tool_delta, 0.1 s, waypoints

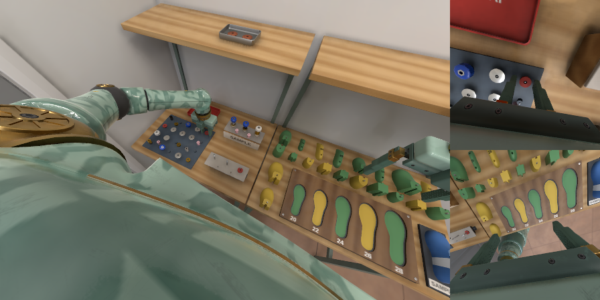R 402 338 113, 0 100 0, 84 0 -54, 110. L -94 610 470, 0 100 1, 90 0 -44, 34. Base. Head 32 59. Camera 631, 0 86 51, 100 0 0

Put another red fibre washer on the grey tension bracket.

R500500500 L500500501500500500479 E499499
